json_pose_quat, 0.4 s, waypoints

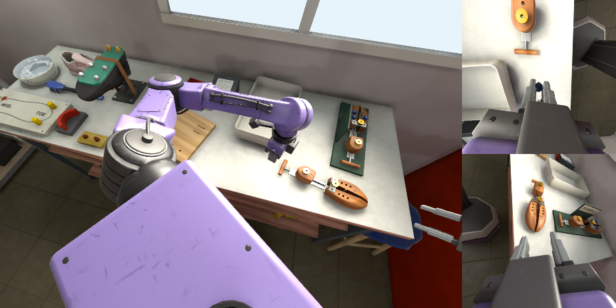R 571 -236 135, -8 83 -56, 72 44 54, 45. L 404 180 133, -1 0 -100, -97 -23 1, 15. Base. Head 48 61. Camera 94 49 702, 32 36 -88, 75 -66 0
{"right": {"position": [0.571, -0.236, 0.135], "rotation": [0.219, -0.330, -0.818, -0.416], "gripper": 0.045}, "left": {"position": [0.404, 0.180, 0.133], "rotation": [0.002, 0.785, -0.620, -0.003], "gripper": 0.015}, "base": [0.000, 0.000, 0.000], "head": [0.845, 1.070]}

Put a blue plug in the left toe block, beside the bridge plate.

{"right": {"rotation": [0.220, -0.330, -0.818, -0.417]}, "left": {"position": [0.498, 0.044, 0.127], "rotation": [0.000, 0.842, -0.540, 0.001], "gripper": 0.000}, "head": [0.843, 1.069]}
